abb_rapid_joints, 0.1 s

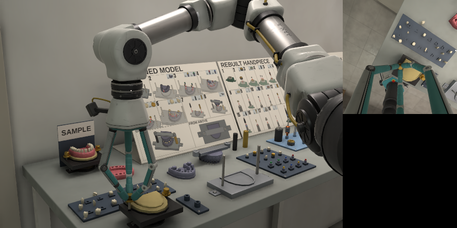R joints -2 122 10 118 -63 72 -3, 429 -322 71, 0 0 -100, -84 -54 0, 7, tips 0 -9 199, 10 6 200, -8 6 200. Torso joints 213. Base. Camera 390 366 417, -6 -97 -25, -100 6 1
MoveAbsJ [-2.2,122.3,10.3,118.0,-63.2,72.4,-2.6], vmax, fine, tool0;
g_MoveTo 7.3;
Set_thumb [0.0,-8.8,198.7];
Set_index [9.9,5.6,199.6];
Set_middle [-8.0,6.0,199.6];
Set_torso [213.2];
Set_base [0.0,0.0,0.0];

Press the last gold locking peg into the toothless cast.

MoveAbsJ [-2.8,122.3,10.2,118.2,-63.7,71.7,-2.3], vmax, fine, tool0;
g_MoveTo 3.3;
Set_thumb [0.0,2.8,194.8];
Set_index [-9.2,-4.6,191.6];
Set_middle [9.3,-4.5,192.4];
Set_base [-0.1,0.0,0.0];
